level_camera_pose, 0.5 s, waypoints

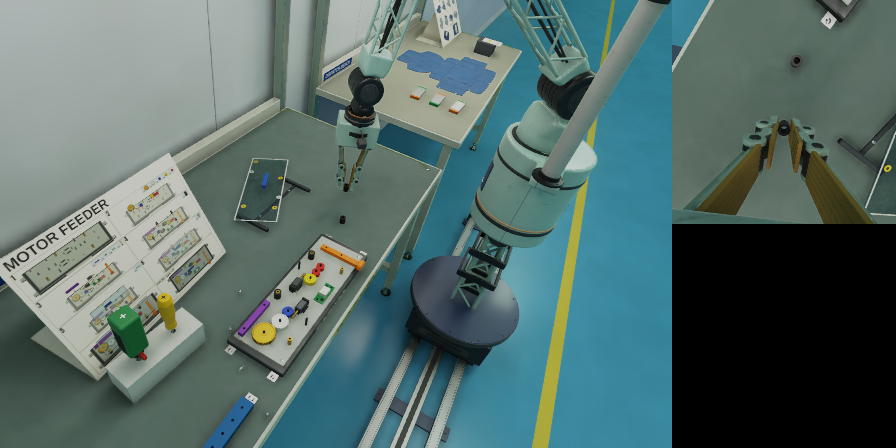R 145 827 1087, 0 100 1, -100 0 -1, 18. Base. Camera 1705, 9 68 73, 99 -13 0
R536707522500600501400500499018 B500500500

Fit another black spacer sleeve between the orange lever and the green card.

R534706470500600500400500499014
